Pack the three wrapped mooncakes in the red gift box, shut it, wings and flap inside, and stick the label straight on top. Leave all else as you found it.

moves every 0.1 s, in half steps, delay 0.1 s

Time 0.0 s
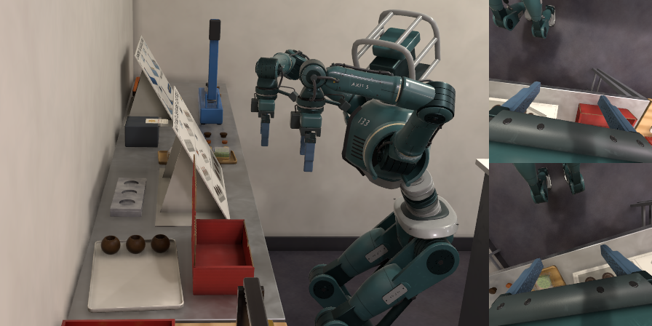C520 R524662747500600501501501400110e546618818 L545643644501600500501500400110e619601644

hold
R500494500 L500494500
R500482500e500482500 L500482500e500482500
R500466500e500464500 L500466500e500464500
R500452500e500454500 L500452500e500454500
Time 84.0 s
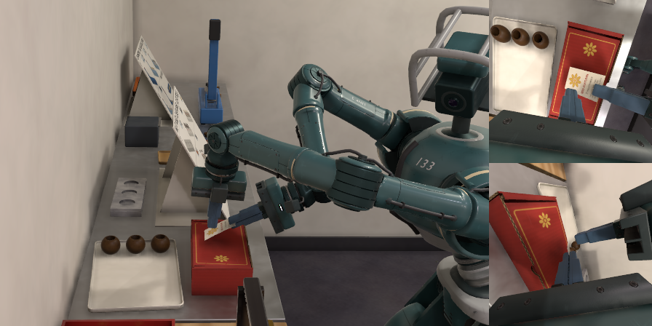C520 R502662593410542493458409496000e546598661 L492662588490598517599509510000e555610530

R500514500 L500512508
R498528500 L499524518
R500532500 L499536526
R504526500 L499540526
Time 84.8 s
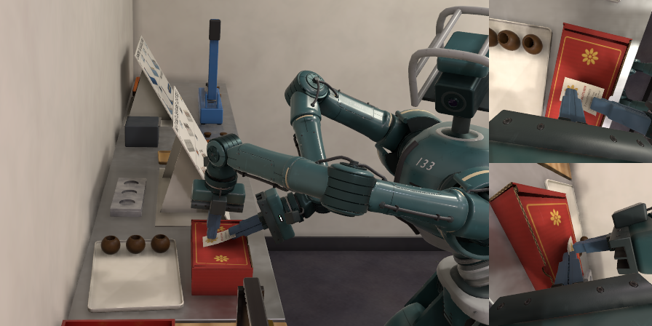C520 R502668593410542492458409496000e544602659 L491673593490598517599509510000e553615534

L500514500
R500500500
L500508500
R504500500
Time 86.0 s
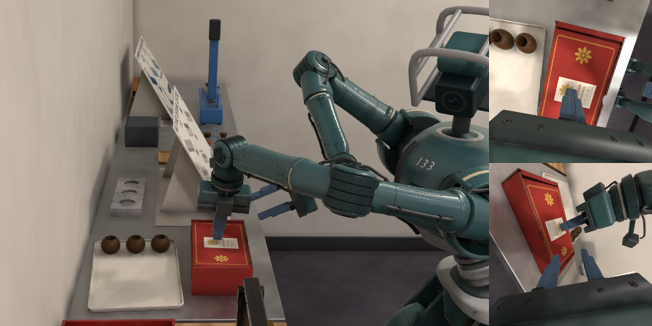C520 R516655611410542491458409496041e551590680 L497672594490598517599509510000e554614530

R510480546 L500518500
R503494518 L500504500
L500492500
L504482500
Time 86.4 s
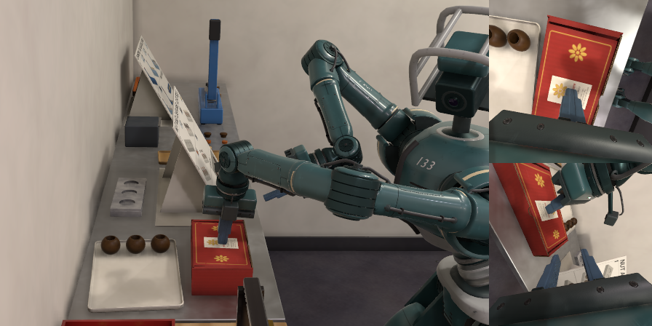C520 R518652620410542491458409496041e555587686 L497674593490598517599509510000e554614529

L522482503e508480492
L538496504
L530514501
L512524499
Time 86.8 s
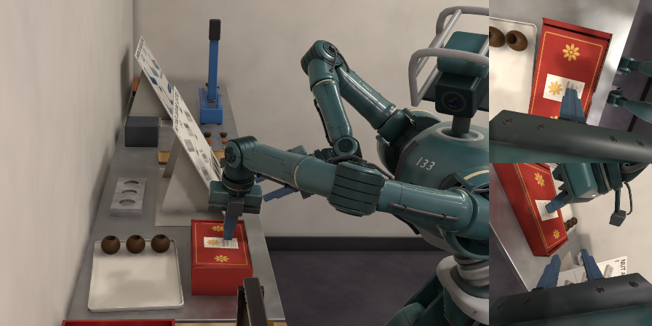C520 R518652620410542492458409496041e555588686 L502672594490598517599509510000e556612527

L502520500
L500504502
L500484502
L502462500500502500540
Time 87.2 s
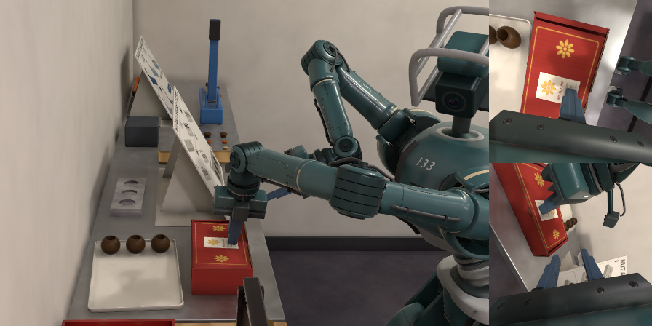C520 R518651620410542492458409496041e555587686 L503675594490598517599509510000e556612527

L506440496
L515434487
L526440457
L535450427
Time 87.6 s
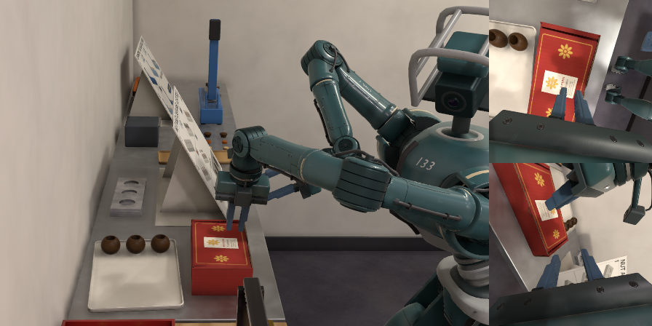C520 R518652620410542492458409496041e555588686 L505663592490598517599509509025e560607523

L542456412
L542458412e555484426
L538464420e553488438
L529472433e544494452
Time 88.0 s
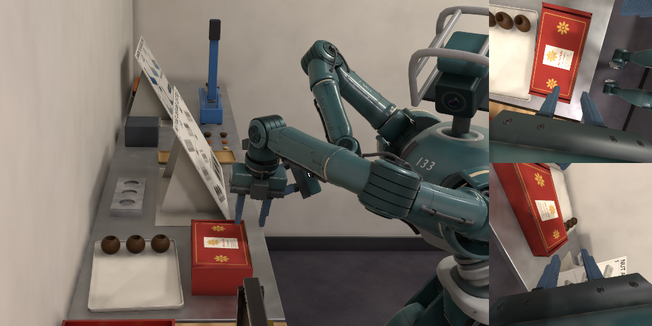C520 R518652619410542492458409496041e555587686 L512654576489598517599509509040e568604510

L518484461
hold
L500500500
hold
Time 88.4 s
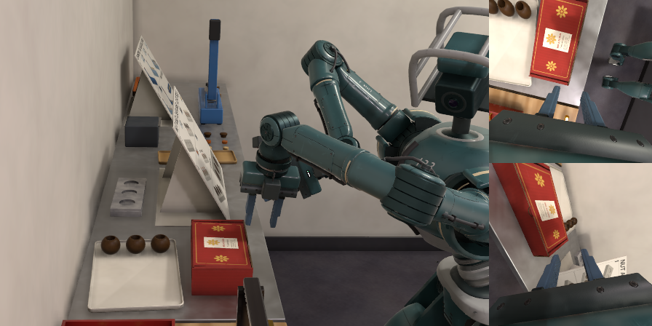C520 R518652620410542492458409496041e555588686 L517650567490598517599509509040e574604504

hold
hold
hold
hold
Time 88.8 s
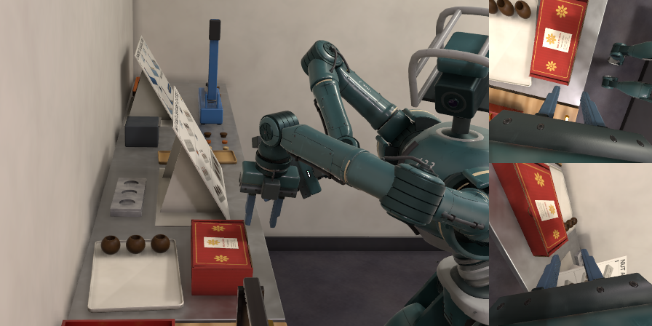C520 R518652620410542492458409496041e555588686 L516650567490598517599509509040e574604504

hold
hold
hold
hold
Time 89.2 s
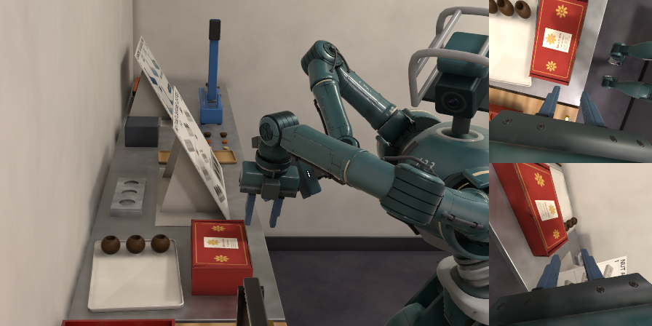C520 R518652620410542492458409496041e555588686 L516650567490598517599509509040e574604504

done
